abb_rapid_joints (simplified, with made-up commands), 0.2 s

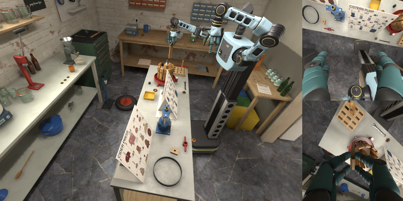R joints 73 62 -54 84 -100 111 81, 500 -406 411, -1 1 -100, -45 89 2, 6, tips 19 -10 131, 19 12 131, -19 11 131, -19 -11 131. L joints -4 140 35 97 -35 102 -58, 369 257 645, 0 0 -100, 0 -100 0, 112, tips 19 66 131, 19 -66 131, -19 -66 131, -19 66 131. Torso joints 923. Base. Camera 802 1225 1022, -6 -75 -66, -100 3 6
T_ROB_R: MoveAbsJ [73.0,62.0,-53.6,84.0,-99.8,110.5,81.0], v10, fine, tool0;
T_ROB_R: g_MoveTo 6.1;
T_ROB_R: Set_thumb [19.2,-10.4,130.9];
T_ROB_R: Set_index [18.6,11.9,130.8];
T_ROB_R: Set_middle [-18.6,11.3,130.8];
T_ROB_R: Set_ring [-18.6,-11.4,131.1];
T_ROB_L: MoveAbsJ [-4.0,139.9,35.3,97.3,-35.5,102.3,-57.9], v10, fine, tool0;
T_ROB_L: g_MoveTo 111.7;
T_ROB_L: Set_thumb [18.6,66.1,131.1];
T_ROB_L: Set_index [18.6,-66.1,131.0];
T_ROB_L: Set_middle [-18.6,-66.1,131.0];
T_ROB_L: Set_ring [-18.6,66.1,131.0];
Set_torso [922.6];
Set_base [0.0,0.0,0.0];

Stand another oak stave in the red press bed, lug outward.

T_ROB_R: MoveAbsJ [79.6,51.0,-58.9,70.5,-105.0,108.6,84.1], v300, fine, tool0;
T_ROB_R: g_MoveTo 0.0;
T_ROB_R: Set_thumb [19.0,-2.5,127.9];
T_ROB_R: Set_index [18.6,-1.4,125.0];
T_ROB_R: Set_middle [-18.6,-1.8,124.8];
T_ROB_R: Set_ring [-18.6,1.2,125.7];
T_ROB_L: MoveAbsJ [-3.9,139.9,35.3,97.4,-35.3,102.3,-57.8], v10, fine, tool0;
T_ROB_L: Set_ring [-18.6,66.2,131.0];
Set_base [0.0,-0.1,0.0];
